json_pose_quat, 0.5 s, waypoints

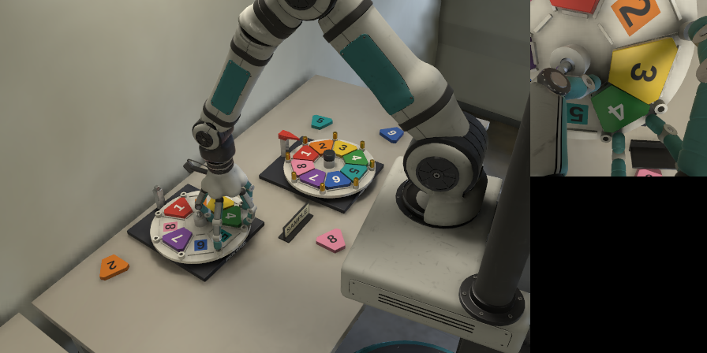R 525 -5 57, -2 -2 -100, -84 -54 3, 73, tips 0 -46 146, 103 -33 134, 26 36 147, -26 35 147, -103 -34 134. Base. Camera -21 733 912, 40 -66 -63, -89 -46 -7
{"arm": {"position": [0.525, -0.005, 0.057], "rotation": [0.015, 0.879, -0.477, -0.005], "gripper": 0.073, "thumb": [0.000, -0.046, 0.146], "index": [0.103, -0.033, 0.134], "middle": [0.026, 0.036, 0.147], "ring": [-0.026, 0.035, 0.147], "little": [-0.103, -0.034, 0.134]}, "base": [0.000, 0.000, 0.000]}

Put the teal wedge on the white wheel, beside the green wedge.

{"arm": {"position": [0.548, -0.024, 0.073], "rotation": [0.014, 0.956, -0.294, 0.000], "gripper": 0.079, "middle": [0.028, 0.039, 0.147], "ring": [-0.028, 0.038, 0.147], "little": [-0.104, -0.034, 0.134]}}
